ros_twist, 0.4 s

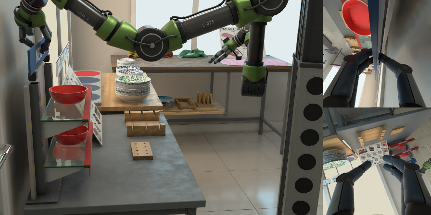R 273 -431 265, 64 55 -54, -47 83 29, 26, tips 0 -22 146, 12 21 146, -12 21 146. L 773 341 403, 5 -51 -86, 96 27 -10, 0, tips 0 9 145, 12 -8 147, -12 -8 147. Base. Camera 130 1567 591, 19 -94 -28, -98 -20 2

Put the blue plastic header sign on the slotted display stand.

right_twist: {linear: {x: 0.000, y: 0.000, z: 0.000}, angular: {x: 0.00, y: 0.00, z: 0.00}}
right_gripper: {position: 0.025}
right_thumb: {thumb_x: 0.000, thumb_y: 0.000, thumb_z: 0.000}
right_index: {index_x: 0.000, index_y: 0.000, index_z: 0.000}
right_middle: {middle_x: 0.000, middle_y: 0.000, middle_z: 0.000}
left_twist: {linear: {x: -0.003, y: -0.003, z: -0.034}, angular: {x: -0.03, y: 0.09, z: -0.02}}
left_gripper: {position: 0.000}
left_thumb: {thumb_x: 0.000, thumb_y: 0.000, thumb_z: 0.000}
left_index: {index_x: 0.000, index_y: 0.000, index_z: 0.000}
left_middle: {middle_x: 0.000, middle_y: 0.000, middle_z: 0.000}
cmd_vel: {linear: {x: 0.000, y: 0.000}, angular: {z: 0.000}}
